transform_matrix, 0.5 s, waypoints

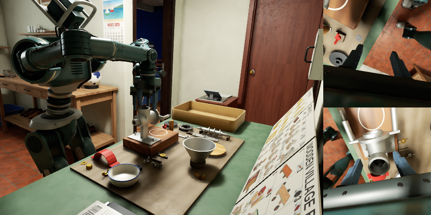R 478 -103 209, 0 -1 -100, 91 -41 0, 70. L 398 88 134, 0 0 -100, -99 11 0, 62. Base. Camera 707 -976 450, -18 95 -27, 98 19 3
right matrix: 0.415 0.910 -0.003 0.478 0.910 -0.415 -0.006 -0.103 -0.007 -0.001 -1.000 0.209; gripper: 0.070
left matrix: -0.112 -0.994 -0.001 0.398 -0.994 0.112 0.005 0.088 -0.004 0.002 -1.000 0.134; gripper: 0.062
base: 0.000 0.000 0.000

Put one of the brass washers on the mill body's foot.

right matrix: 0.438 0.899 -0.007 0.481 0.899 -0.438 -0.002 -0.104 -0.005 -0.005 -1.000 0.232
left matrix: -0.111 -0.994 0.000 0.398 -0.994 0.111 0.004 0.088 -0.004 0.001 -1.000 0.134; gripper: 0.063
